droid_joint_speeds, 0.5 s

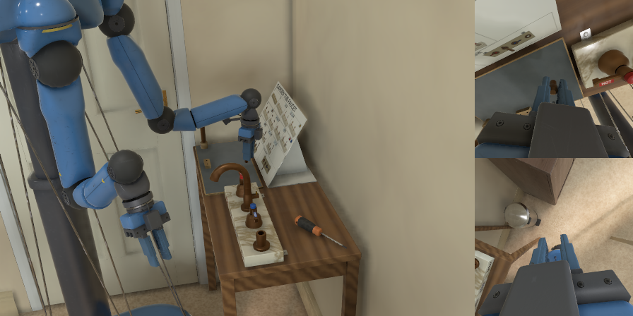R joints 40 -10 139 0 -107 0, 330 -425 271, 29 -24 -93, -64 -77 0, 24. L joints 21 10 92 0 -107 -39, 451 356 122, -8 -3 -100, -31 -95 6, 16. Torso joints 824. Base. Camera 654 -1325 1009, -13 88 -47, 99 12 -6

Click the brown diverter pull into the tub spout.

[0.00, 0.00, 0.00, 0.00, 0.00, 0.00, 0.75, -0.55, 0.23, -0.24, 0.09, -0.04, 1.46, 1.00, 0.000, 0.000, 0.000, 0.000]
